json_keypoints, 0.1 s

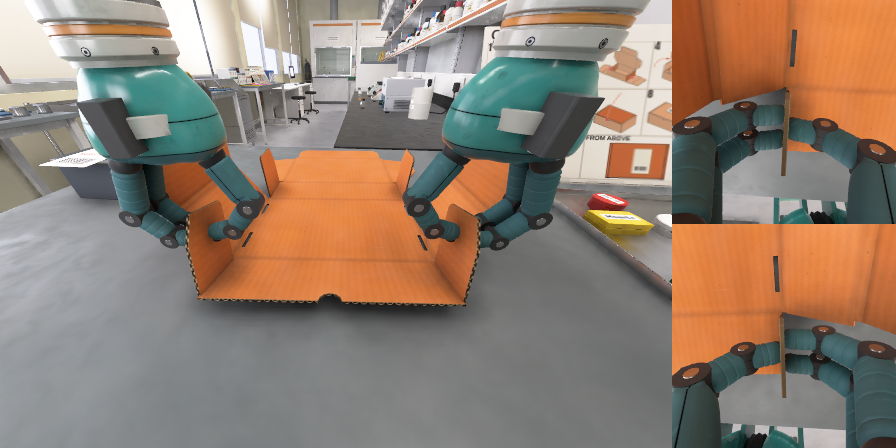R 372 -120 53, 6 4 -100, -2 -100 -4, 0, tips 0 -9 129, 12 6 130, -12 6 130. L 378 127 49, 6 -2 -100, -2 -100 2, 0, tips 0 9 129, 12 -6 130, -12 -6 130. Base. Head 0 34. Camera 196 0 193, 83 0 -56, 0 -100 0
{"right": {"points": [365.7, -124.9, 172.4, 372.7, -110.1, 53.1, 372.3, -130.1, 52.3], "thumb": [0.0, -8.6, 129.2], "index": [11.5, 6.5, 129.7], "middle": [-11.5, 5.8, 130.2]}, "left": {"points": [371.1, 129.5, 169.1, 377.7, 117.0, 49.5, 378.1, 137.0, 49.1], "thumb": [0.0, 8.8, 129.0], "index": [11.5, -5.9, 129.9], "middle": [-11.5, -5.7, 130.4]}, "base": [0.0, 0.0, 0.000], "head": [-0.001, 0.600]}

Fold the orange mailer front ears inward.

{"right": {"points": [405.5, -121.9, 171.3, 383.3, -109.3, 53.6, 382.9, -129.3, 53.2], "thumb": [0.0, 6.7, 117.5], "index": [11.5, -7.2, 121.8], "middle": [-11.5, -5.8, 122.1]}, "left": {"points": [412.0, 125.9, 169.0, 389.4, 115.3, 51.2, 389.7, 135.8, 51.0], "thumb": [0.0, -6.1, 117.3], "index": [11.5, 7.3, 121.6], "middle": [-11.5, 6.5, 121.9]}, "head": [0.001, 0.599]}
